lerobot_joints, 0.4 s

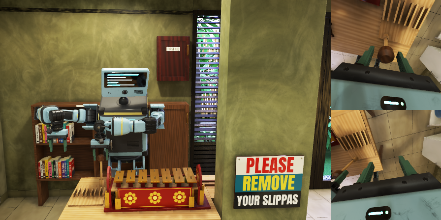R joints 138 64 -101 104 -79 95 -140, 480 -368 1013, 0 0 -100, 0 -100 0, 70. L joints 117 -7 -88 81 90 -92 88, 431 -125 936, 0 0 -100, 1 -100 0, 64. Torso joints 401. Base. Camera 2189 156 1538, -98 7 -17, 7 100 1
{"right_j1.pos": 138.2, "right_j2.pos": 64.4, "right_j3.pos": -101.5, "right_j4.pos": 104.4, "right_j5.pos": -79.5, "right_j6.pos": 95.1, "right_j7.pos": -140.2, "right_grip.pos": 63, "left_j1.pos": 117.4, "left_j2.pos": -7.2, "left_j3.pos": -88.3, "left_j4.pos": 81.0, "left_j5.pos": 90.1, "left_j6.pos": -91.9, "left_j7.pos": 88.5, "left_grip.pos": 58, "t1.pos": 401.3, "forward.pos": 0.0, "left.pos": 0.0, "turn_left.pos": 0.0}

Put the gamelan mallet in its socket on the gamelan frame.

{"right_j1.pos": 138.1, "right_j2.pos": 64.4, "right_j3.pos": -101.5, "right_j4.pos": 104.4, "right_j5.pos": -79.5, "right_j6.pos": 95.1, "right_j7.pos": -140.2, "right_grip.pos": 63, "left_j1.pos": 117.4, "left_j2.pos": -7.2, "left_j3.pos": -88.3, "left_j4.pos": 80.9, "left_j5.pos": 90.1, "left_j6.pos": -91.9, "left_j7.pos": 87.9, "left_grip.pos": 27, "t1.pos": 401.3, "forward.pos": 0.1, "left.pos": 0.2, "turn_left.pos": 0.0}
